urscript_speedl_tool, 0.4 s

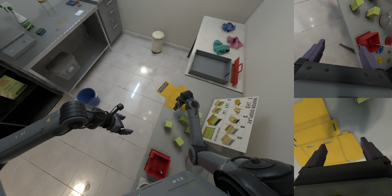R 282 831 293, 3 100 3, -71 5 -70, 92. L -121 589 87, 45 89 1, 53 -26 -81, 94. Base. Camera 1668, 0 92 40, 100 0 0

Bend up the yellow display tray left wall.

speedl(in_tool([0.013, -0.003, -0.003, 0.01, 0.00, -0.18]), a=5) # right
rq_move(5) # right
speedl(in_tool([0.000, 0.000, 0.000, 0.00, 0.00, 0.00]), a=5) # left
rq_move(0) # left
set_base([0.000, 0.000, 0.000])
